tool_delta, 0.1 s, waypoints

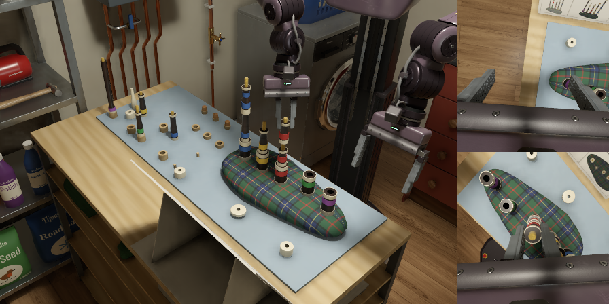R 142 639 971, 1 95 -30, -100 1 -3, 22. L 320 613 736, -25 94 -24, -69 0 73, 110. Base. Camera 903, 0 60 80, 100 0 0

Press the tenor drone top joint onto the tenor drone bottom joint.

R499500503500500501478 L500501500 B500500500
